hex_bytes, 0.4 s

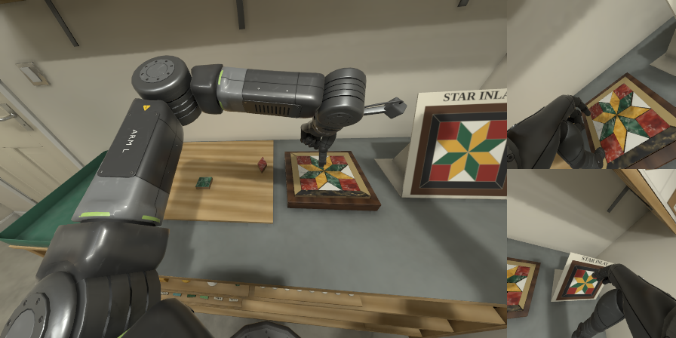R 408 63 279, 0 100 0, 58 0 81, 96, tips 15 -12 123, 21 106 124, 4 106 125, -13 107 122, -28 104 102. L 163 305 389, 1 100 1, -11 1 -99, 43, tips 15 -7 119, 15 -87 120, 7 -43 74, -10 -41 64, -21 -39 58. Base. Head 36 35. Camera 1291, -5 66 75, 100 8 0

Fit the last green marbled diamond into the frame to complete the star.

8008008008008008000008008008008008008008008008008008008008008008006FD8C97458008008008ED80080080080080080080080080080080D818800800800800800800800800
